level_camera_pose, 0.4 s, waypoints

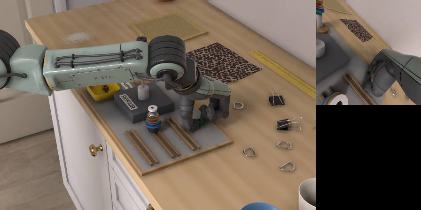R 84 675 911, 0 100 0, 73 0 69, 4, tips 22 39 129, 24 71 130, 8 52 89, -14 48 80. Camera 1582, -1 56 83, 100 2 0
R521669478500600500573500569004t500500500i500500500m500500500r500500500

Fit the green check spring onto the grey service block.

R521669478500600500573500569001t501503498i501497499m500500493r500500494
